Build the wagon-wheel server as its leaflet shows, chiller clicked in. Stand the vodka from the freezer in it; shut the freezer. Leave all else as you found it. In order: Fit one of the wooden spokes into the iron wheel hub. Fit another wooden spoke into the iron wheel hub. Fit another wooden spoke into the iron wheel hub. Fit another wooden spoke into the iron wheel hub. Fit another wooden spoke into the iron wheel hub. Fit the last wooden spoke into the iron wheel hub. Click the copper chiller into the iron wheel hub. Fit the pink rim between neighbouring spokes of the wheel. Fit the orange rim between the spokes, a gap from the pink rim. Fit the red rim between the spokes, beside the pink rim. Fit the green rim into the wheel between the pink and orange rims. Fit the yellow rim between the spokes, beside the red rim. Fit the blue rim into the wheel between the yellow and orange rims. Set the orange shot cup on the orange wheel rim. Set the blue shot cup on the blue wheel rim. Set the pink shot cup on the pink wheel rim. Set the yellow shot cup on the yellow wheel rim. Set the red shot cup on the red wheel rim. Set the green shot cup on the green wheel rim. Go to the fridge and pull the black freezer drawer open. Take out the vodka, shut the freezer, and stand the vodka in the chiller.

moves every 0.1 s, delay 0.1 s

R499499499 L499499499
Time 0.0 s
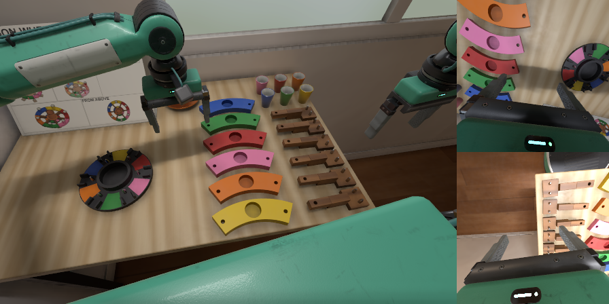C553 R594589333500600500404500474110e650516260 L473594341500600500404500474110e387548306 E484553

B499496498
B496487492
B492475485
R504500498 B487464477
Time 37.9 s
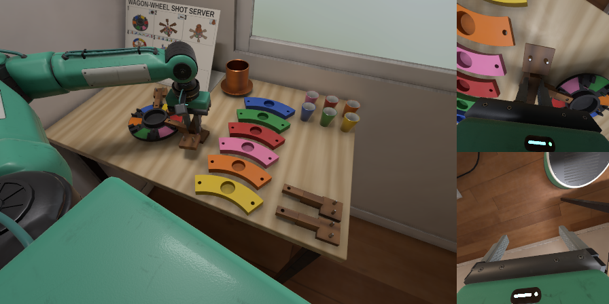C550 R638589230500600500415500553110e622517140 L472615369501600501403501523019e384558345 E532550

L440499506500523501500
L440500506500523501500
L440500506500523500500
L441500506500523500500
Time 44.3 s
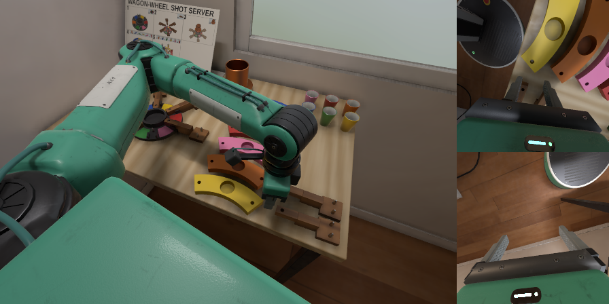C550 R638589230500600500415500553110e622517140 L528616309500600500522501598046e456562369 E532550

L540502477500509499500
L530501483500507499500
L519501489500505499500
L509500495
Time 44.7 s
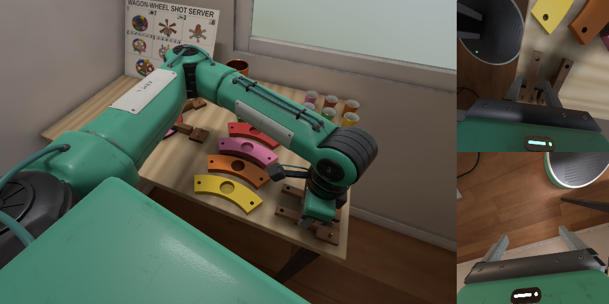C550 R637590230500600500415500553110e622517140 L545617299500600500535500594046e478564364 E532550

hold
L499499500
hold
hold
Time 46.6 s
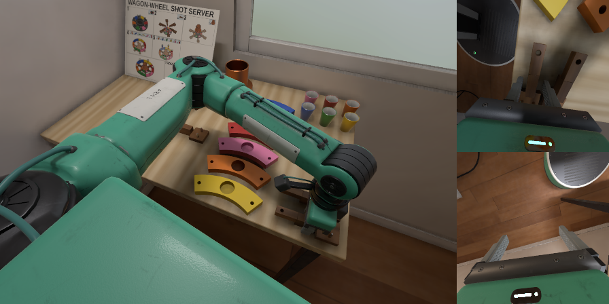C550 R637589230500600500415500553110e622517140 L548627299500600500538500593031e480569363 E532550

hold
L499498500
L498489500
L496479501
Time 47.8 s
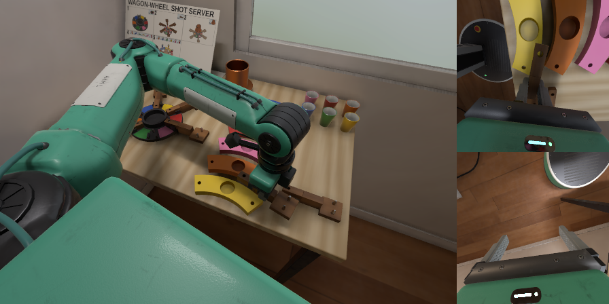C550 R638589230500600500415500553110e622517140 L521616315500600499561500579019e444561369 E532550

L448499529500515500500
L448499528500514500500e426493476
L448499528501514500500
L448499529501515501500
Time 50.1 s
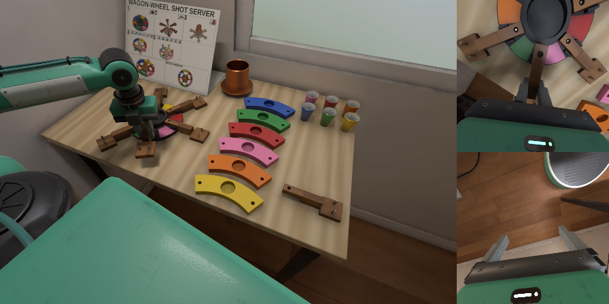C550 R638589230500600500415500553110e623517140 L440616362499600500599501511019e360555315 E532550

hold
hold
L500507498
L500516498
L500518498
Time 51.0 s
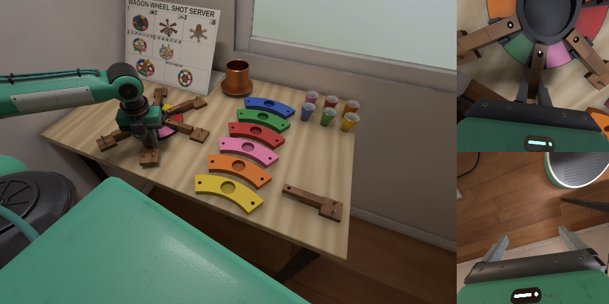C550 R638589230500600500415500553110e623517140 L440624362499600500599501511019e361555316 E532550

L500508499500501499500
L499505499
L499502499500500500500
hold
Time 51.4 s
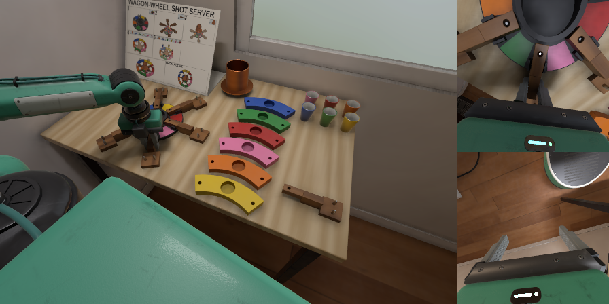C550 R638589230500600500415500553110e623517140 L440627362500600500599500511019e361555316 E532550

hold
L499502499501500500527
hold
hold
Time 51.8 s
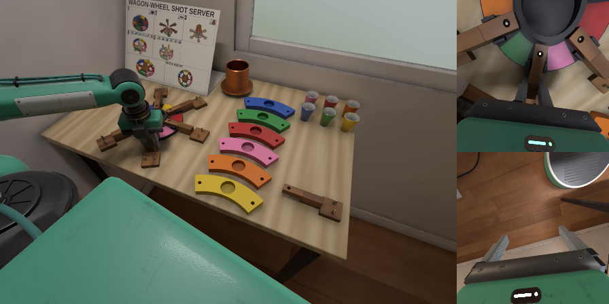C550 R638589230500600500415500553110e623517140 L440628362500600500599500511032e361555316 E532550

hold
L500492499
L500482499
L504471497500499500500
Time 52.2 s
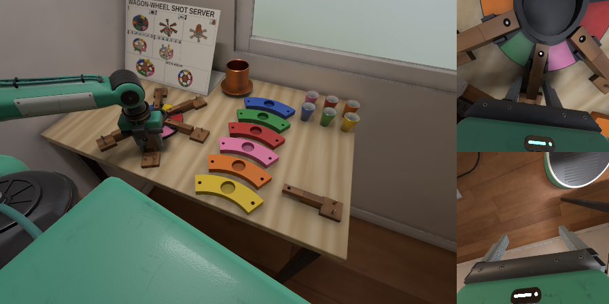C550 R638589230500600500415500553110e623517140 L440627362500600500599500511046e361555316 E532550

L511462494500497500500
L525467489500494500500
L542483482499489500500
L553497478499486500500
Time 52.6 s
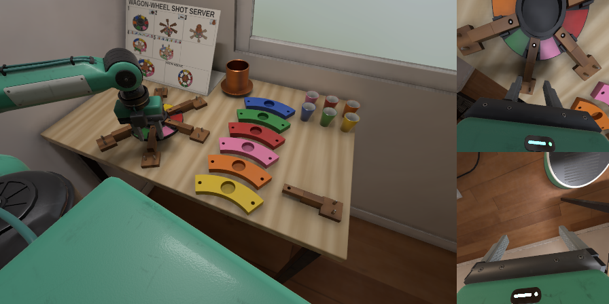C550 R638589230500600500415500553110e623517140 L446613359500600501599500516046e362555318 E532550

L556502477500486500500e535504549
Re500498500 L555503476500486500500e541502549
L554502476500486499500e547501548
L555502476500485499500
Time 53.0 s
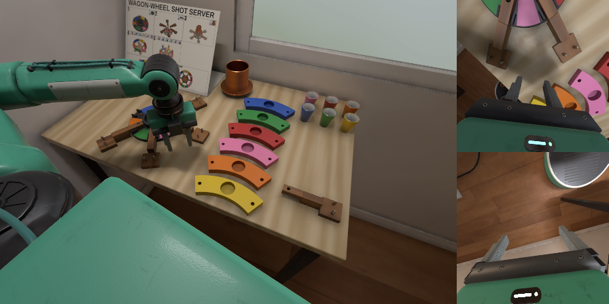C550 R638590230500600500415500553110e623517140 L469614349499600500593501536046e377557338 E532550

L555502476500485499500
L555502477500486499500
L556502477500486499500e569503535
Re501502500 L555502476500485500500e570502530
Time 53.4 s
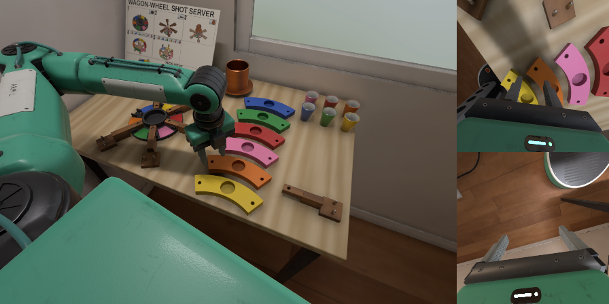C550 R638589230500600500415500553110e622517140 L493614339500600501584500555046e402558357 E532550

L555502476499485500500e570503524
L555502476499485499500
L554501477500486499500
L554503477500486499500
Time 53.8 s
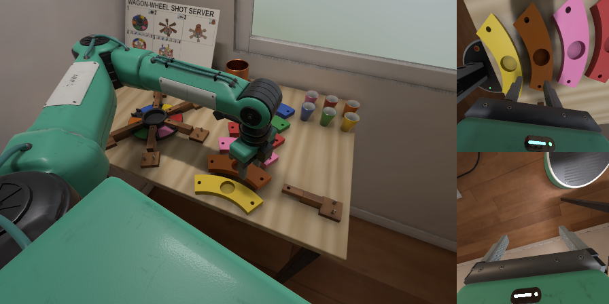C550 R638589230500600500415500553110e622517140 L517615328499600500569500572046e433560368 E532550

L555502477500486499500
L552502478500486499500e563503495
L548501480500487499500e556502492
L538501484500490499500e543500492
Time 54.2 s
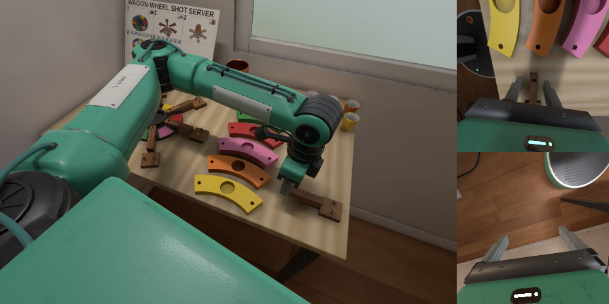C550 R638590230500600500415500553110e622517140 L541617318499600500553500585046e463562368 E532550

L527501488500493499500e530503493
L515500493500496499500e516502496
hold
L499499500
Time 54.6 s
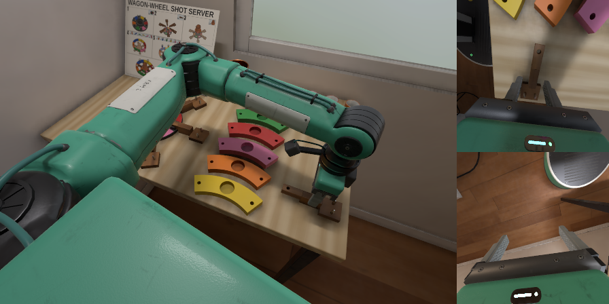C550 R637590230500600500415500553110e622517140 L554618313500600500543500590046e477563365 E532550

hold
L499499500
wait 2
L498499500
hold
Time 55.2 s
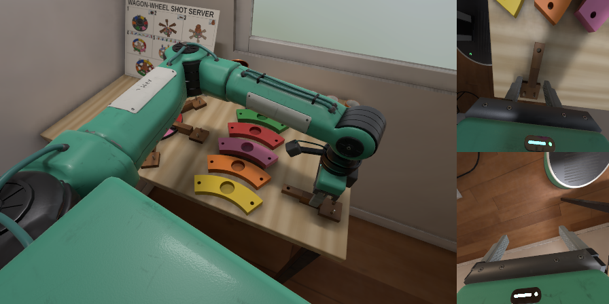C550 R637590230500600500415500553110e622517140 L554618313500600500543500590046e477562365 E532550

hold
hold
L499506501500499500500
L500513502
L500517502
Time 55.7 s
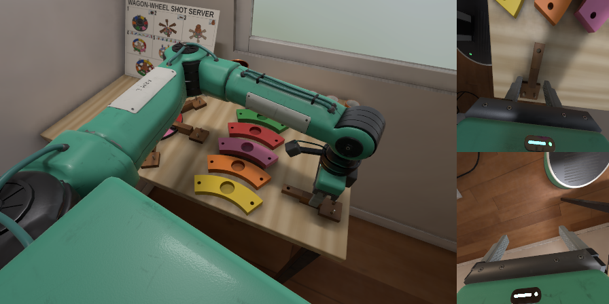C550 R637590230500600500415500553110e622517140 L554620313500600500542500591046e477564365 E532550

L499517501
L499515500
L499511500500500500460
L499506499500500500460
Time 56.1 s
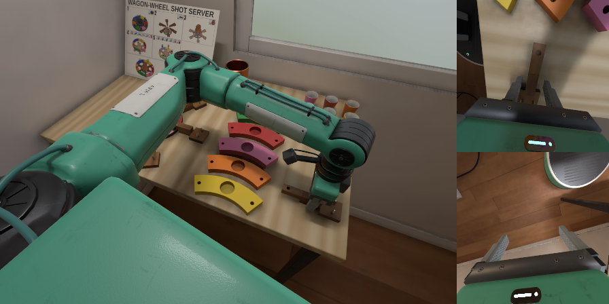C550 R637590230500600500415500553110e622517140 L555626313500600500542500591046e476567365 E532550

L499501499500500500460
L499499500500500500480
L498497500
L496488501500499499500
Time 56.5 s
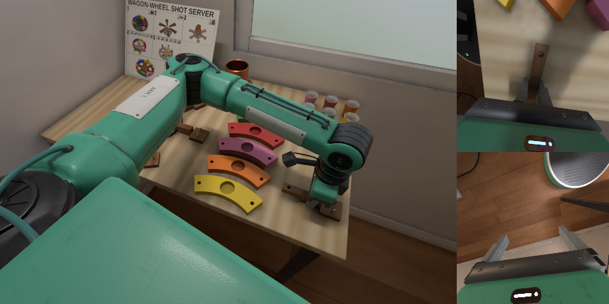C550 R637590230500600500415500553110e622517140 L555628313499600500542500591019e477568364 E532550

L492478504500496499500
L476477514500486500500
L460482523500476500500
L451489529500471500500e443492509
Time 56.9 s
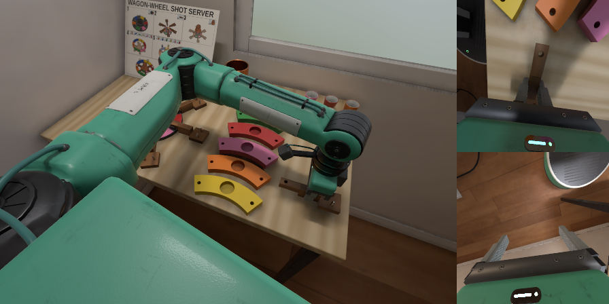C550 R637590230500600500415500553110e621517140 L548620318500600500528500596019e464564368 E532550

L448494530500469500500
L448496530500469500500
L449497531500469501500
L448498531499469501500
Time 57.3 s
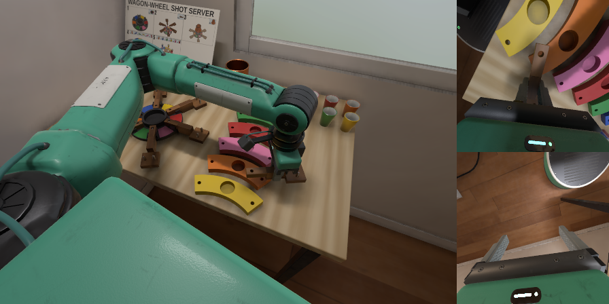C550 R638589230500600500415500553110e622517139 L529617329501600500488500599019e444562369 E532550

L447498531500468500500e435496486
L447498531500468500500e437495481
Re502501501 L448497531500469500500e440495478
L448498531500469500500e442495474
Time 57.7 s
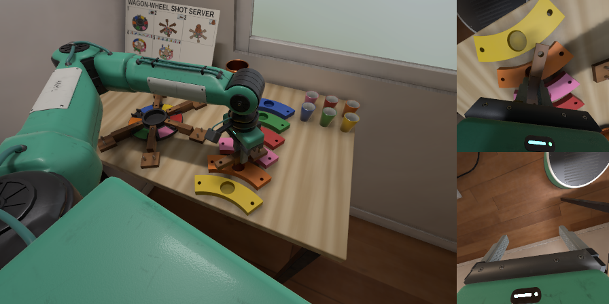C550 R638590230500600500415500553110e622517140 L507618343500600500443500582019e415562363 E532550

L449498530500469500500e449495472
L449496531500468500500
L448498531500468501500
L448498531500469501500
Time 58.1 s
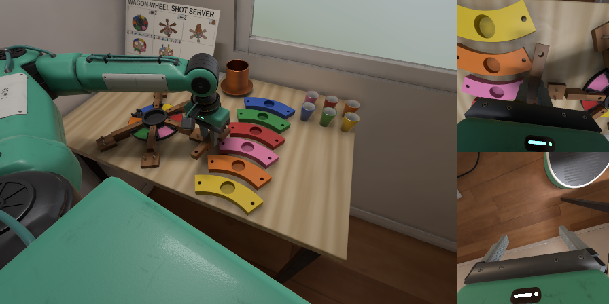C550 R638589230500600500415500553110e622517140 L485616358500600500412501547019e391559351 E532550

L448498531500469500500
L448497530501469500500
L448497530501468500500
L449498531500469500500
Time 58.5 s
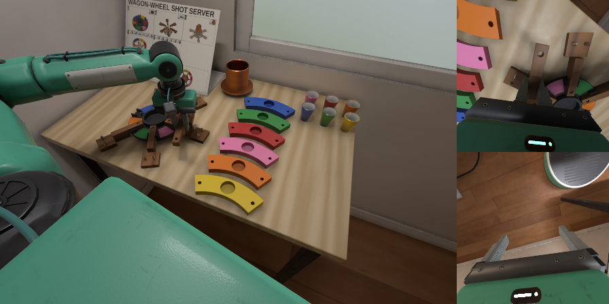C550 R638589230500600500415500553110e623517140 L462615371500600500400500501019e376558337 E532550

L449498531500469500500
L449499531500469501500
L449500530500468501500
L449500530501468500500
